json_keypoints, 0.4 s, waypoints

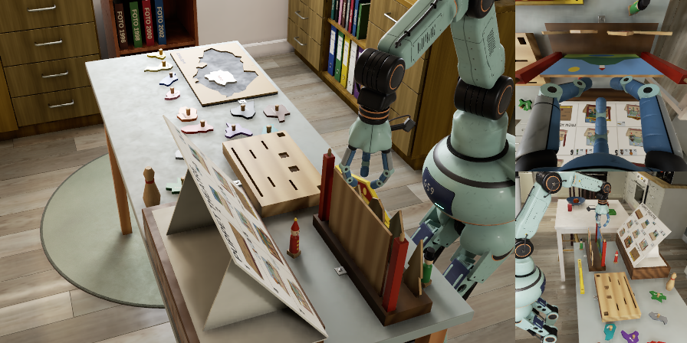R 462 234 1124, 1 0 -100, 50 87 0, 32, tips 0 -24 146, 21 12 146, -21 12 146. Base. Camera 1044 1132 1878, -29 -76 -58, -94 35 1
{"arm": {"points": [460.9, 234.2, 1244.4, 448.7, 211.3, 1124.4, 474.4, 256.4, 1124.4], "thumb": [0.0, -24.1, 146.4], "index": [20.6, 12.2, 146.4], "middle": [-20.9, 11.8, 146.4]}, "base": [0.0, 0.0, 0.000]}

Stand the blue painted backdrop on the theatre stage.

{"arm": {"points": [457.7, 234.4, 1198.9, 445.4, 211.5, 1078.9, 471.1, 256.5, 1078.9], "thumb": [0.0, -24.8, 146.9], "index": [20.5, 12.4, 147.1], "middle": [-20.8, 11.7, 147.1]}, "base": [-0.2, -0.1, 0.000]}
